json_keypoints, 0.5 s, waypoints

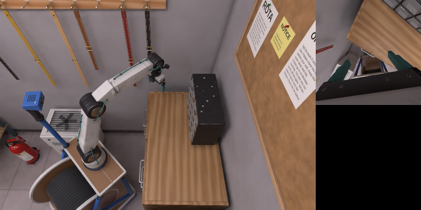R 817 -94 279, 4 2 -100, 2 -100 -2, 110. Camera 218 -735 1300, 39 41 -82, 72 -70 -1
{"arm": {"points": [812.0, -96.5, 399.2, 816.1, -28.9, 280.7, 818.7, -158.8, 278.0]}}

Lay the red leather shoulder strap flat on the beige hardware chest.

{"arm": {"points": [759.0, -38.7, 496.3, 798.5, 54.3, 404.5, 832.3, -69.7, 385.4]}}
